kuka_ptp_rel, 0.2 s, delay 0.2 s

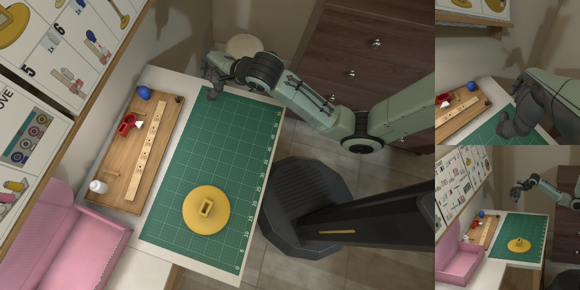R joints -54 4 120 -22 -84 64, 442 403 171, 9 44 -89, 99 -13 3, 29, tips 22 22 131, 22 88 131, 8 52 90, -14 48 80. Torso joints 689. Base. Camera 10 513 810, 33 -11 -94, -35 -94 -1

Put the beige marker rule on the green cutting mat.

PTP_REL {A1 1.24, A2 2.20, A3 -5.05, A4 5.38, A5 3.95, A6 -8.17}
GRIP(26.0)
SET_thumb({thumb_x -0.6, thumb_y -1.4, thumb_z 1.3})
SET_index({index_x 0.6, index_y -1.9, index_z -1.6})
SET_middle({middle_x 0.0, middle_y 0.0, middle_z -0.9})
SET_ring({ring_x -0.2, ring_y -0.6, ring_z -1.5})
